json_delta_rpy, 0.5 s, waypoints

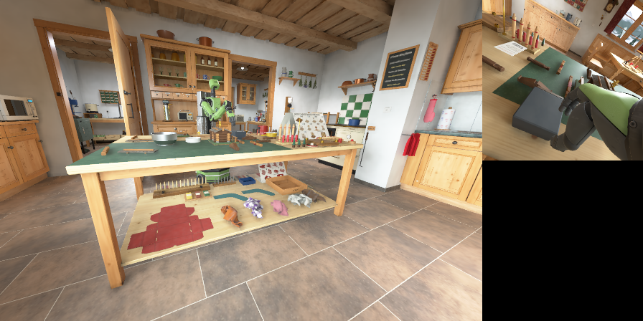R 679 -313 896, 2 11 -99, 83 -56 -5, 50, tips 15 14 124, 24 79 126, 6 79 125, -10 40 66. Base. Camera 1797 -1541 988, -61 75 -27, 77 64 2

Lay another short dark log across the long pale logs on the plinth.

{"arm": {"position": {"x": -61.1, "y": -147.2, "z": -23.6}, "rotation": {"roll": 2.5, "pitch": 0.3, "yaw": -32.9}, "thumb": {"thumb_x": 0.1, "thumb_y": -0.2, "thumb_z": 0.0}, "index": {"index_x": 0.0, "index_y": 0.1, "index_z": 0.0}, "middle": {"middle_x": 0.0, "middle_y": 0.1, "middle_z": 0.0}, "ring": {"ring_x": 0.0, "ring_y": 0.6, "ring_z": -0.4}}}
